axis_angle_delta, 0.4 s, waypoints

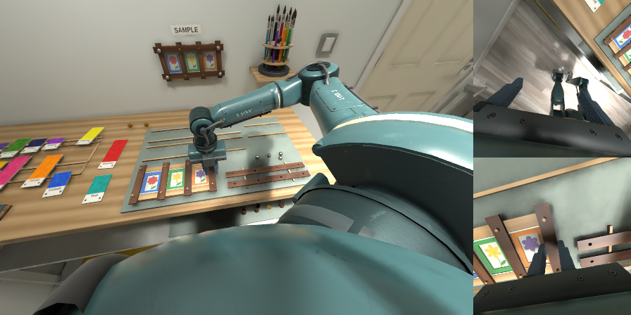R 410 -202 898, 0 0 -100, -50 -86 0, 23. L 331 251 1129, 0 0 -100, 0 -100 0, 110. Base. Head -40 48. Camera 90 -51 1348, 51 -43 -74, -64 -77 0

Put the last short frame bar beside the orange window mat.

right position: 0.0 0.0 -0.2; rotation: 0.09 -0.81 -0.57 0.1; gripper: 3.4
left position: 0.0 0.0 0.0
base: 0.0 0.0 0.0
head: 0.1 -0.1
